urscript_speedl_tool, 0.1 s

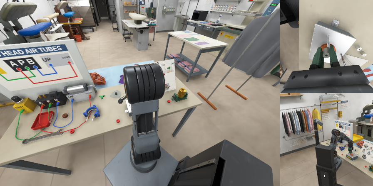R -48 563 451, 0 100 1, -74 0 67, 19. Base. Head -48 45. Camera 665, 0 71 70, 100 0 0

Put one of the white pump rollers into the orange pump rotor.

speedl(in_tool([-0.008, 0.003, 0.019, 0.00, 0.00, 0.00]), a=5)
rq_move(230)
set_base([0.000, 0.000, 0.00])
set_head([0.00, 0.00])
